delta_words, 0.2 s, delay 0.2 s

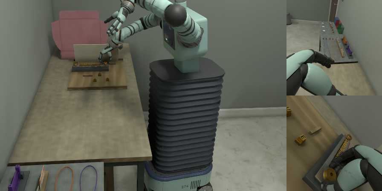R -229 796 2007, 0 100 1, -99 0 -13, 28, tips 13 19 105, 17 60 106, 4 60 105. L -151 402 1440, -78 63 -4, -24 -24 94, 81, tips 13 10 103, 18 -89 104, 3 -89 105. Base. Camera 860, 1 46 89, 100 -2 0

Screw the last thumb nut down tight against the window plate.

R away 1 ccw 44 tipright 1 close 5t499504500i500495500m500497500 L left 1 tipaway 0
